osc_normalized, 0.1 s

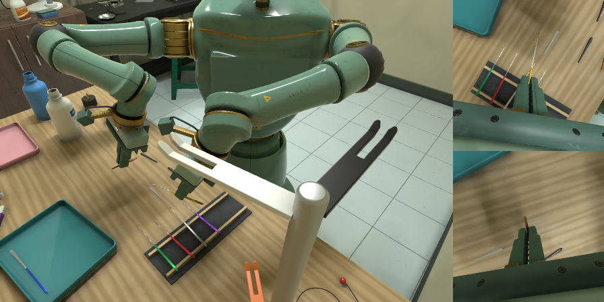R 485 -329 66, 1 -32 -95, -75 -63 20, 4. L 596 -164 88, -3 -44 -90, -90 39 -17, 3. Camera 984 -57 534, -76 -3 -65, -4 100 0

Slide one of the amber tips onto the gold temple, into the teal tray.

[0.021, 0.007, 0.008, -0.034, 0.013, 0.197, 1.00, 0.000, 0.000, 0.000, 0.000, 0.000, 0.000, 1.00]
